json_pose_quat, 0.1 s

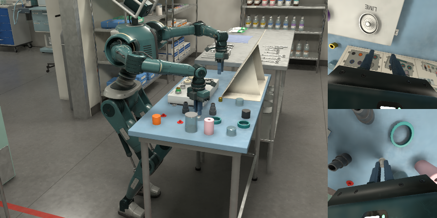R 492 -286 49, 0 0 -100, 88 -47 -1, 11. L 480 218 114, 0 -1 -100, 0 100 -1, 46. Base. Camera 945 -1804 728, -36 85 -38, 93 37 -3
{"right": {"position": [0.492, -0.286, 0.049], "rotation": [0.003, -0.858, -0.513, 0.001], "gripper": 0.011}, "left": {"position": [0.480, 0.218, 0.114], "rotation": [0.002, 0.002, 1.000, -0.005], "gripper": 0.046}, "base": [0.000, 0.000, 0.000]}

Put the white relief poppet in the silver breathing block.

{"right": {"position": [0.475, -0.260, 0.079], "rotation": [0.003, -0.789, -0.614, 0.001], "gripper": 0.008}}
